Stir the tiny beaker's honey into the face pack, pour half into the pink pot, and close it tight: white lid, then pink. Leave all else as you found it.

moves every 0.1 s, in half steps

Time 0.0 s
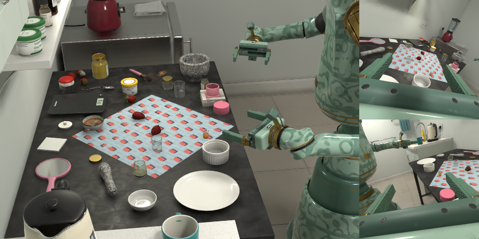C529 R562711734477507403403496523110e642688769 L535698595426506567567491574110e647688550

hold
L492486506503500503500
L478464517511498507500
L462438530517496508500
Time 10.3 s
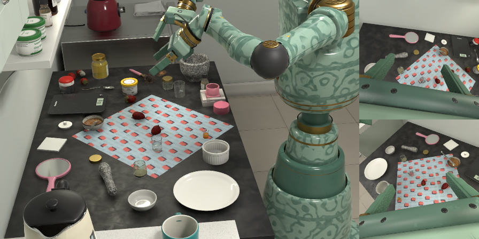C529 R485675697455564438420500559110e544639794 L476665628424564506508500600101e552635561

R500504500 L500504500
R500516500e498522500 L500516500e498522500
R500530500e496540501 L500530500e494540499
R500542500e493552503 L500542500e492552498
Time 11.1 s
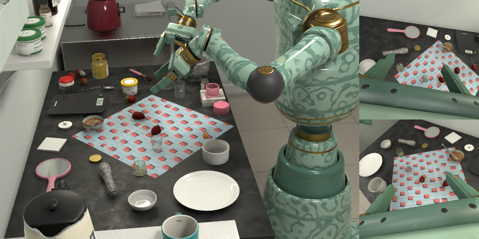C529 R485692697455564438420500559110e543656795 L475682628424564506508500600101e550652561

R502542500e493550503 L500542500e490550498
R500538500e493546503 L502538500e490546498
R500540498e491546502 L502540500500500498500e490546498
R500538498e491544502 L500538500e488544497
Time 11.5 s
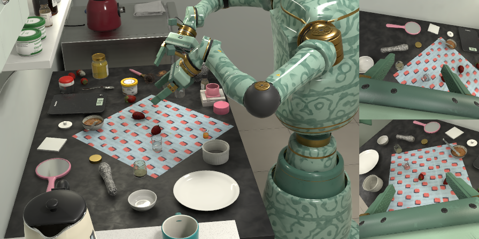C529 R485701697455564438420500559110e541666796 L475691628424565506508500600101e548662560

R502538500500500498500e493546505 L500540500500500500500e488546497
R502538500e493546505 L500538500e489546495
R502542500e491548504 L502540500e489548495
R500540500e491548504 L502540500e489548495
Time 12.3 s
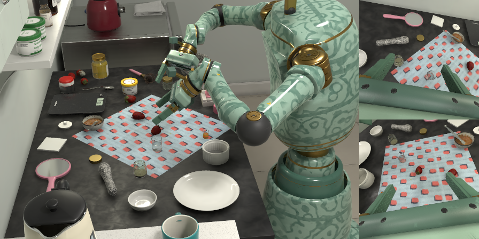C529 R485717697455565439420500559110e538686797 L475708628424565506508500600101e543683558

Re491528504 L502512500500500502500e488526497
L502502500e494512499
hold
hold
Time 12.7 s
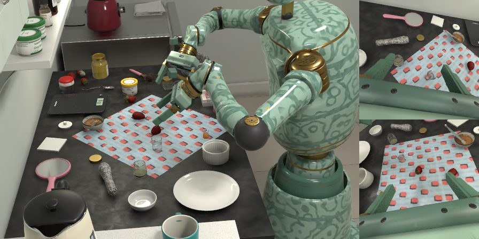C529 R485718697455564439420500559110e536690798 L476708628423564506508500600101e542686558

hold
hold
R520510486498492502490
R540520470495486503475
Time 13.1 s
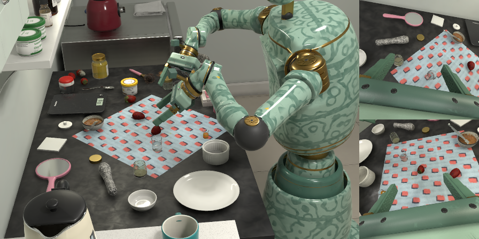C529 R488719695457564436417500556087e536690797 L476708628424564506508500600101e542686558

R555530459493480503500
R565534451493476503487
R567532450493474503500
R565532451493474503488
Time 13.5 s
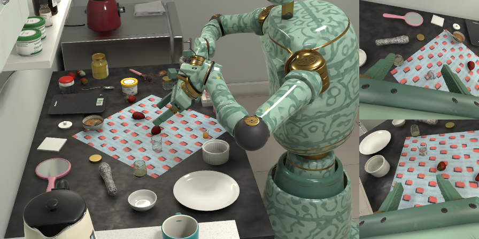C529 R501726685467560427409501541060e536697795 L476708628424564506508500600101e542686558

R562532455493476503500
R556528460493480503491
R551524465495482503500
R544522467495482503493
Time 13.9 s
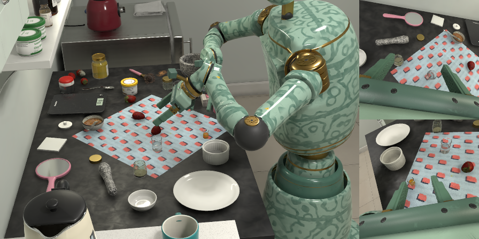C529 R512732676477556420404500528044e536704792 L476708628424564506508500600101e542686558

R539520472496484501500
R534516477496488501500
R519508488498492502500
R509504496
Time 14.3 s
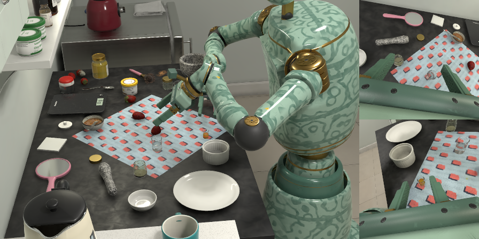C529 R518735672483554417402499520044e536708789 L476708628424564506508500600101e542686558

hold
hold
R496516489
R495534478500502498500
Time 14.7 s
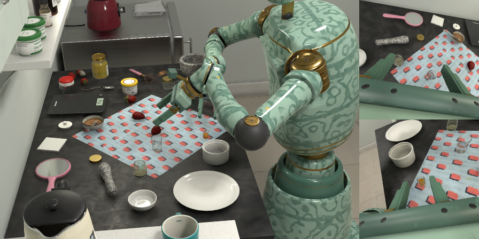C529 R517738670483554417402500520044e536708788 L476708628424564506508500600101e542686558

R494542474
R496542474
R497538477
R498532481
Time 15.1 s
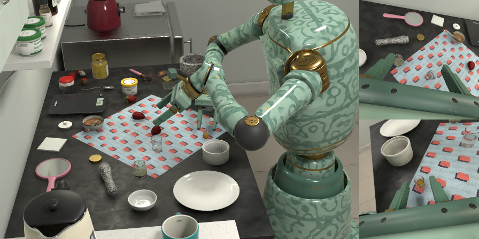C529 R516746665483554418402501520044e535715783 L476708628424564506508500600101e542686558

R497524485
R498518489502500500500
R499510494
hold
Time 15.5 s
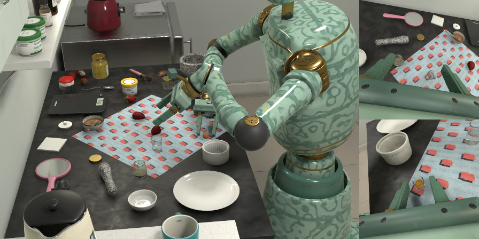C529 R515750663483555418402500520044e535717780 L476708628424564506508500600101e542686558

hold
R502498500500500500472
hold
hold
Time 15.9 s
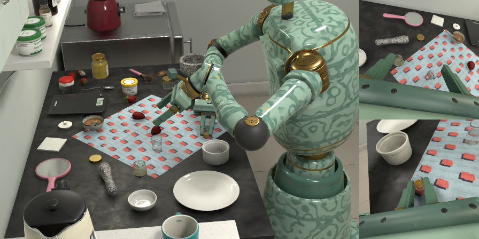C529 R516750663483555418402500520020e535717780 L476708628424564506508500600101e542686558

hold
hold
R500500500500500500495
hold
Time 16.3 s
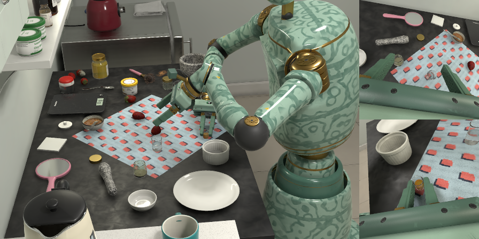C529 R515750663483555418402500520020e535717780 L476708628424564506508500600101e542686558

hold
hold
hold
R500474500
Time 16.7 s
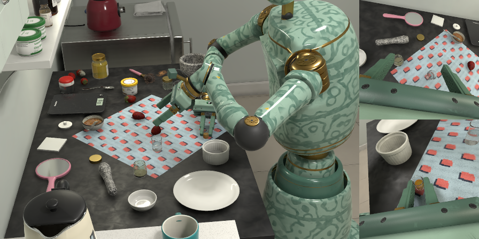C529 R515750663483555418402501520020e535717780 L476709628424564506508500600101e542686558

R493450503500502500500
R465442510500510500500e488478506
R432450517500520502500e490480506
R406468526500528502500e490484506
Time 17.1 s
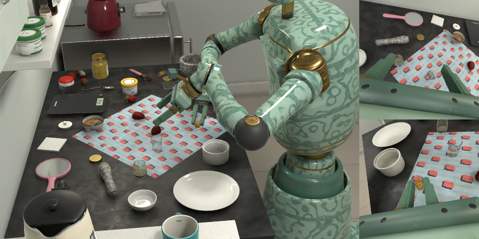C529 R506738666475554420405500530020e532713781 L476708628424564506508500600101e542686558

R392482531500534500500e493490503
R388490532500536500500e495496497 L500498500
R388490532500536502500e492498492
R386492533500536502500e489500487
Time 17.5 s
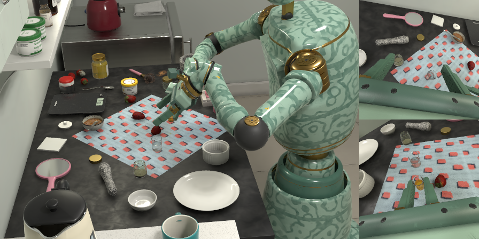C529 R482736673456554429415501553020e530711780 L476708628424564506508500600101e542686558

R387492536500536502500e488502483
R387492536502536500500e485502476
R390492534502534500500
R392492533500534502500
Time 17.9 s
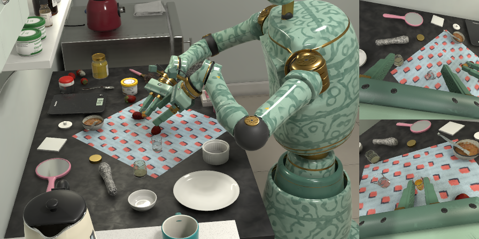C529 R458735680440555442431501572020e527710776 L476708628424564506508500600101e542686558

R398494532500534502500
R406494532502532500500
R416492528502528500500
R422492525500526502500
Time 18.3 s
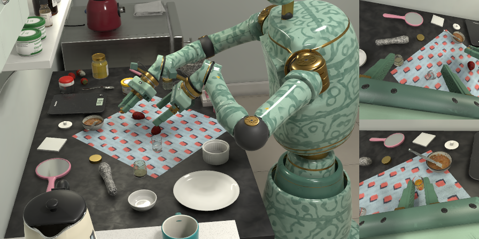C529 R438734687429555457448501586020e522709769 L476708628424564506508500600101e542686558

R429494523500524502500
R440496519502520500500
R449496517502518500500
R455494516500516502500
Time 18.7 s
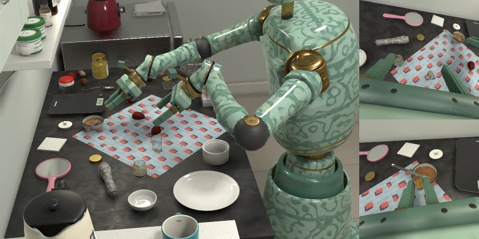C529 R425733691423555467461501592020e518708761 L476708628424564506508500600101e542686558

R462496514500512502500
R478498507
R493498503502504500500
R500498500500502500500
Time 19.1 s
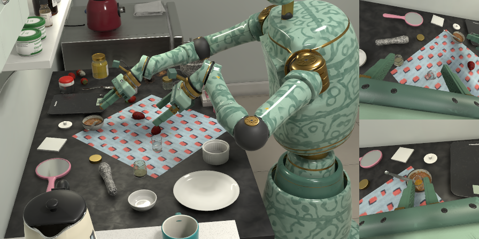C529 R421733693421555471466500594020e516707758 L476708628424564506508500600101e542686558

hold
hold
R498502502513492505500
R491506502526482512500
